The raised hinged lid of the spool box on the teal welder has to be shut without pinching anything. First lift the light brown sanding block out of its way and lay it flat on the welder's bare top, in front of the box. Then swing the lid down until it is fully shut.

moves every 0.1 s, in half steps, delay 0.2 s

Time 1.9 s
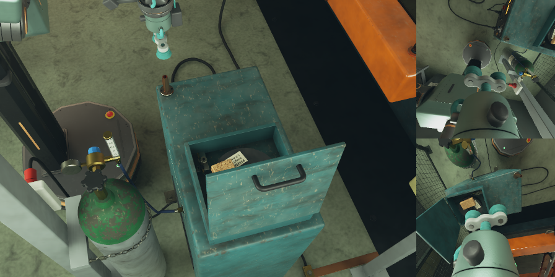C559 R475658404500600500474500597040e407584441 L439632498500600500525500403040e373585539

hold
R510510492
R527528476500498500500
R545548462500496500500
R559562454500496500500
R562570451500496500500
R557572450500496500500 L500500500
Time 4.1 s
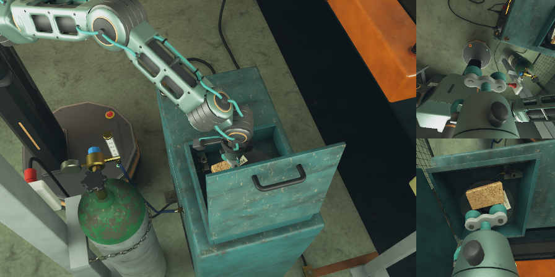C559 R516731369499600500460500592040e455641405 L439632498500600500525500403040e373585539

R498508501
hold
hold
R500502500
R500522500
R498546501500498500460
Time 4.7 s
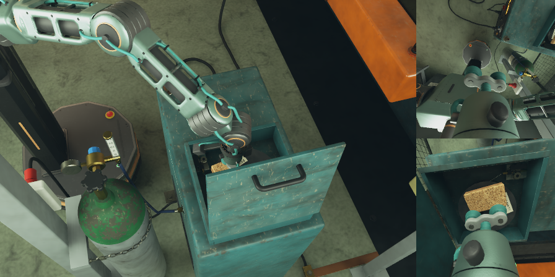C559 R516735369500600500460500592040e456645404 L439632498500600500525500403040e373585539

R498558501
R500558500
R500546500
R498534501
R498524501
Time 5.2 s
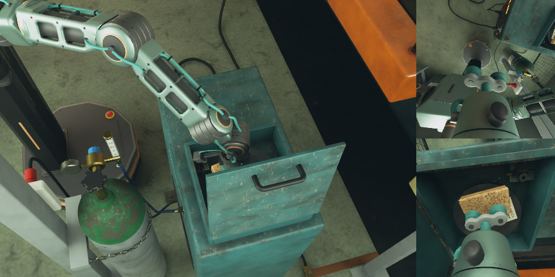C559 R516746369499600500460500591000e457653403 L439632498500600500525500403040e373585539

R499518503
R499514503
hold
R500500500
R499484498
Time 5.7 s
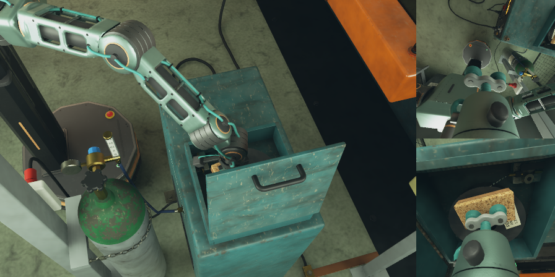C559 R516751369500600500460501591000e458657403 L438632499500600500525500403040e373585539

R502456499
R499434503
R494432507
R496442510
R500468506
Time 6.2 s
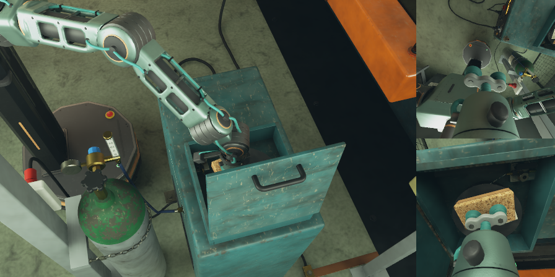C559 R516744369500600500460500591000e457650404 L439632498500600500525500403040e373585539

hold
R501502497
hold
R498498505500498500500
R494494533500488500500
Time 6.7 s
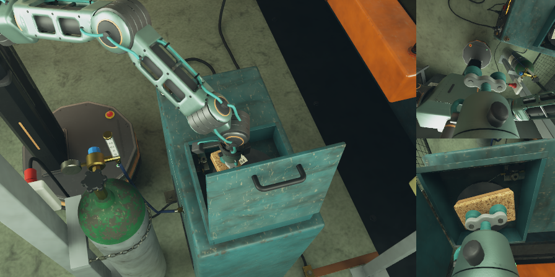C559 R515736371500600500460500591000e456644406 L439632498500600500525500403040e373585539

R489490563500476500500
R484486587500468500500
R482486598500464500500
R479490602500462500500
R475498603501460502500
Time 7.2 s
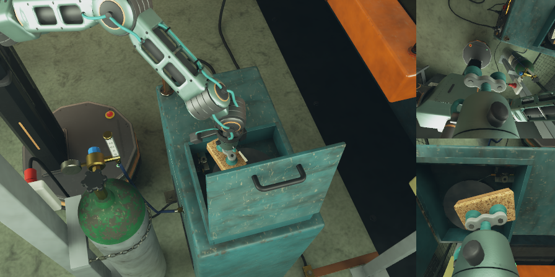C559 R513735382500600500446500584000e457638416 L439632498500600500525500403040e373585539

R476506600501460502500
R478512600501462502500
R478520600501462502500
R480526599500460500500
R483536596500460500500e496522580
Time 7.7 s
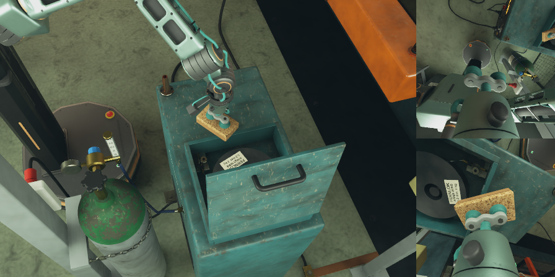C559 R508735410500600500420500560000e457631439 L439632498500600500525500403040e373585539

R487548590500462500500e499534572
R487564579501462502500e503546559
R488574565502464499500
R489574548502470499500
R491568530500478500500
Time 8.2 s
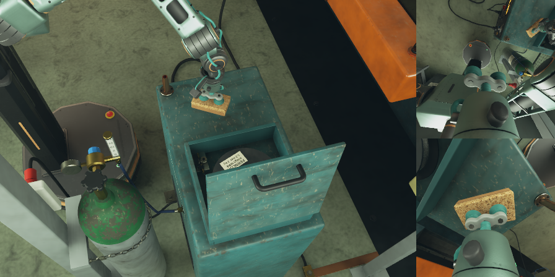C559 R504746434500600499404500527000e456638459 L439632498500600500525500403040e373585539

R493556516500488500500
R497544508
R500534504
R501526502499500498530
R500516500
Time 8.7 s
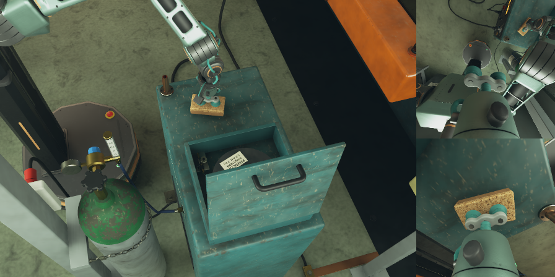C559 R502763442499600500401499510000e458650464 L439632498500600500525500403040e373585539

hold
hold
hold
hold
hold
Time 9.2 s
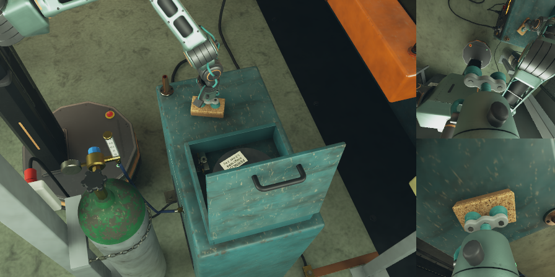C559 R502766443500600500401500510040e459653464 L439632498500600500525500403040e373585539

Re504494488
R499502498e508478462
Re510468444
Re509470438
Re510480435
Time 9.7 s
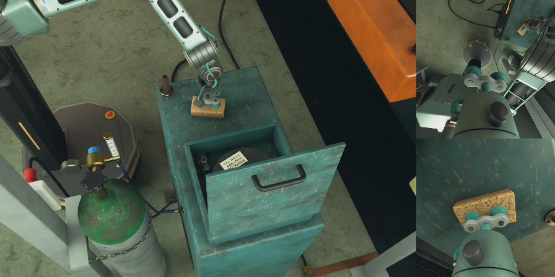C559 R502766443500600500401500510040e460651461 L439632498500600500525500403040e373585539

Re508484434
Re507490432
Re505496433
R500484500497500499500e500486457
R500460496493500499500e491466493
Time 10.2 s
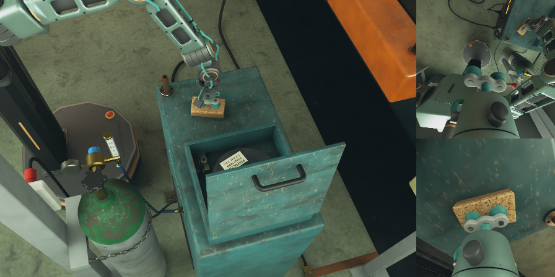C559 R502766442500600500401500510040e462645444 L439632498500600500525500403040e373585539

R503438490482498499500e482450525
R505424481471496499500
R509416468466494497500
R510416457464494497500
R514420445462494498500
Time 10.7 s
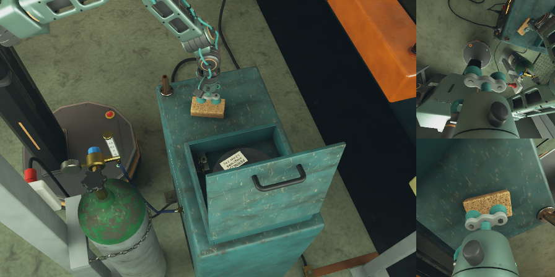C559 R502755440501599488400503508040e458636443 L439632498500600500525500403040e373585539

R517422437461494499500
R516426435460494497500
R515428436462494496500
R515430436462494496500
R518432432462494496500
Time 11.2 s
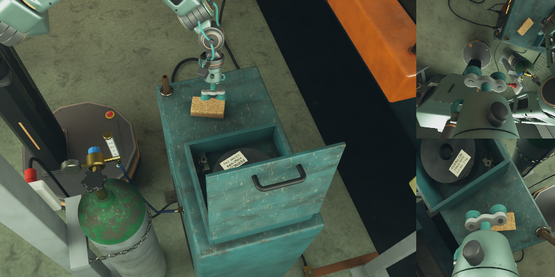C559 R506733425505590456400507501040e452626457 L439632498500600500525500403040e373585539

R519438430462494496500
R518444428462494496500e502520525
R518448428460494497500e507524517
R519450425462494496500
R520450423462494496500
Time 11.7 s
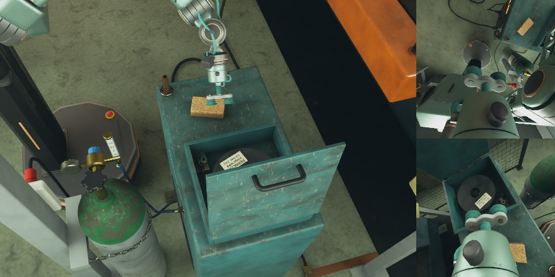C559 R510716407511569429401508493040e449627466 L439632498500600500525500403040e373585539

R519450421462494496500
R519452421462494496500
R520454418462494496500
R520456416462494496500
R519458414462492496500
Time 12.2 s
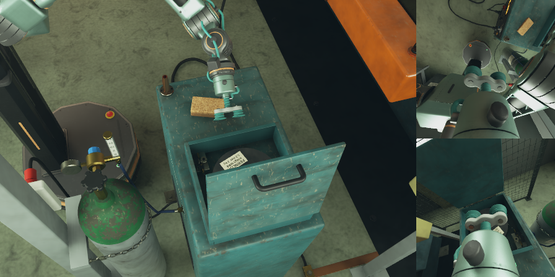C559 R515702386517541410401507485040e453636468 L439632498500600500525500403040e373585539

R521460414462492496500
R521462414462494496500
R522466417462494496500
R521470420464492497460
R520478427473494498500
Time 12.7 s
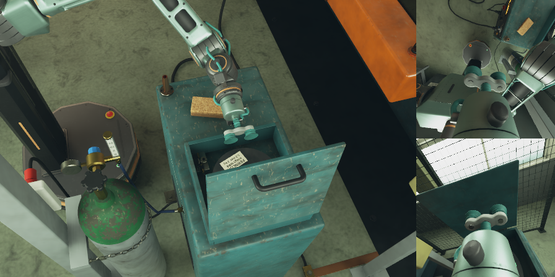C559 R521691363522508403403503478040e460651461 L439632498500600500525500403040e373585539

R517484437484496498500
R513488452
R509492464
R506496474
R504498479
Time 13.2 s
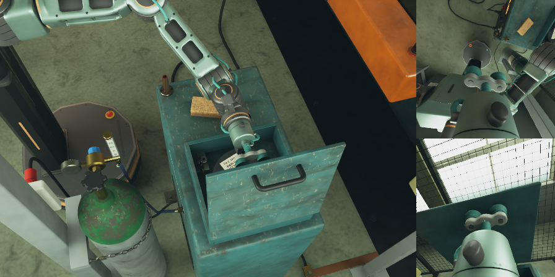C559 R526685346526488404403500474000e464663448 L439632498500600500525500403040e373585539

R502498484
hold
hold
R500500494
hold
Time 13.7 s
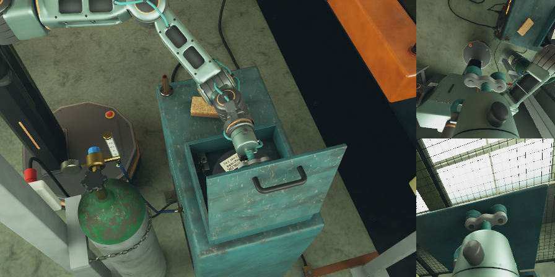C559 R527684342526488404403500474000e464665443 L439632499500600500525500403040e373585539

hold
R495504513491500499500
R488508535483500496500
R483516554474500494500
R480522567469500493530
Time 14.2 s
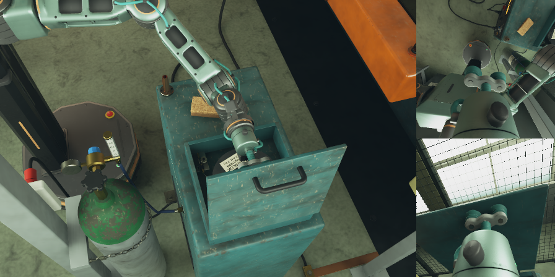C559 R527684342526486404403500474000e464665444 L439632498500600500525500403040e373585538

R478530578468500491500
R478538583475500493500
R477544581498500501500
R476546579520500507500
R475546577532500509500
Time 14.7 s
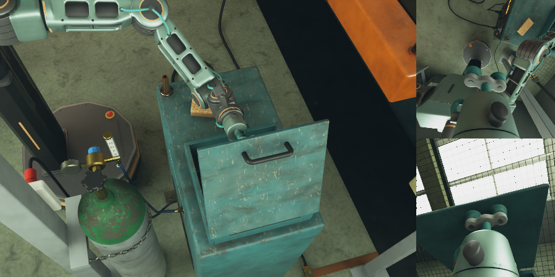C559 R522690361524462411403500474040e461682456 L439632498500600500525500403040e373585539

R475550575536500509500
R476554568536502509500
R480560562537502511500
R484564556539500510500e491440519
R486564555539500510500e493438505
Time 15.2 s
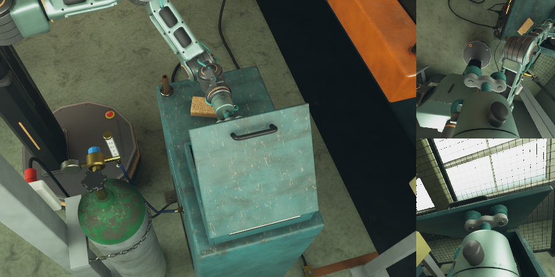C559 R516704381526487404404500473040e457670473 L439632499500600500525500403040e373585539

R488568550539502510500e496452500
R489570546537502511500e497464497
R489572541537500511500e501464487
R489574537539500510500e504470483
R490574532539500510500e506474478
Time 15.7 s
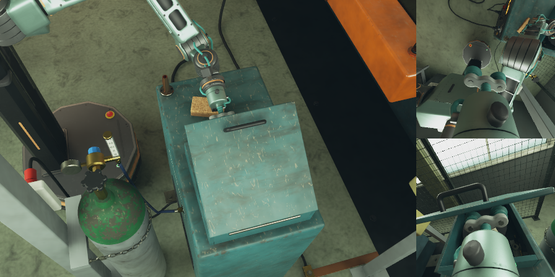C559 R512721395526522406403500474040e455658476 L439632498500600500525500403040e373585539

R489572531537500511500
R493568525534500510500
R495564519529500508500
R495556513522500506500
R495548509515500505500
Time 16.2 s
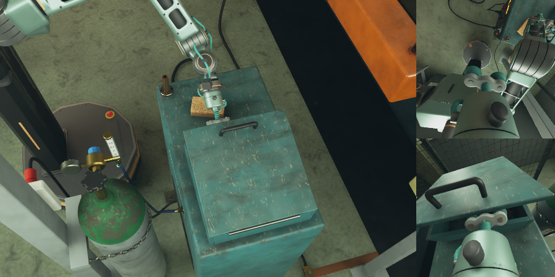C559 R510741404523553418404500473040e457653470 L439632498500600500525500403040e373585539

R497538508510500504500
R497530508507500501500
R496520512
R496514517
R495514524
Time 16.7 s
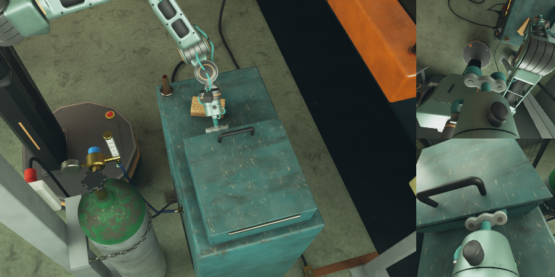C559 R509754406520564426404500474040e459657466 L439632498500600500525500403040e373585539

R492514527
R492510529
R492506529
R495502519
hold
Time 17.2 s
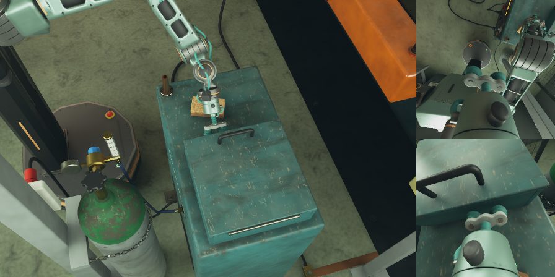C559 R508757411520564426404500474040e458659469 L439632498500600500525500403040e373585539

hold
hold
R496476517508500503500
R490450534515500505500
R488422539522500506500
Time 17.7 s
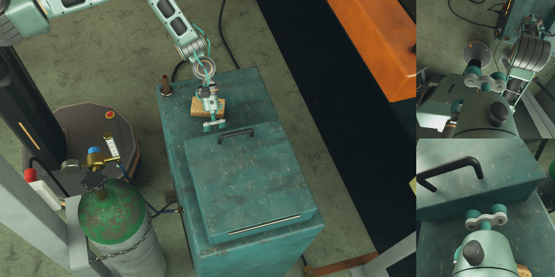C559 R507758414520564426404500474040e458659470 L439632498500600500525500403040e373585539

R488408535525500507500
R490400523525500507500e471380462
R493402516525500507500
R497416510522502506500
R498436505516502507500
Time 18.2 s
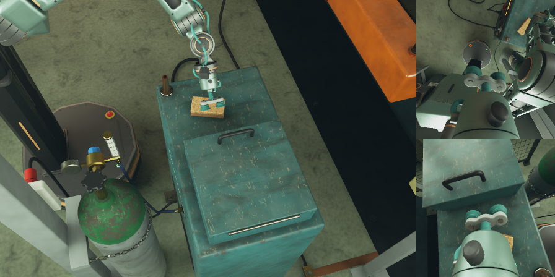C559 R505738422517577439404500473040e452633467 L439632498500600500525500403040e373585539

R497464503509500505500
R499486503
hold
hold
hold
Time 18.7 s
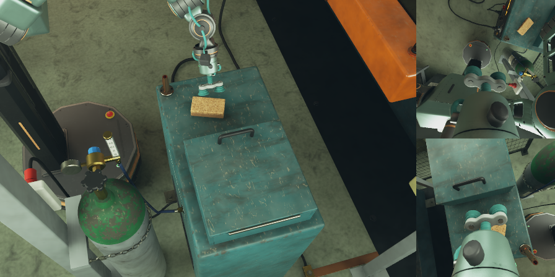C559 R504724424514585449404500473040e447619460 L439632498500600500525500403040e373585539

hold
hold
R500500500
hold
hold
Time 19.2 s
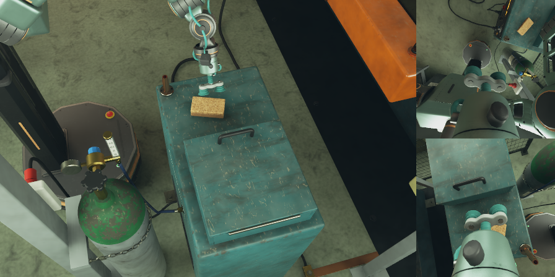C559 R504724424514585449404500473040e447619460 L439632498500600500525500403040e373584539

hold
hold
hold
hold
hold
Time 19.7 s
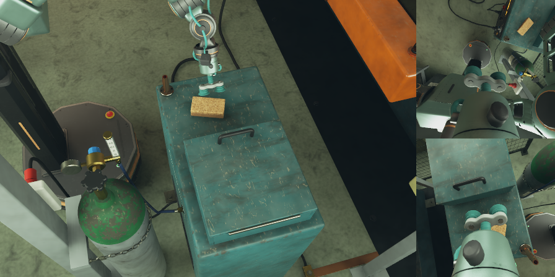C559 R504724424514585449404500473040e447619460 L439632498500600500525500403040e373584539

done
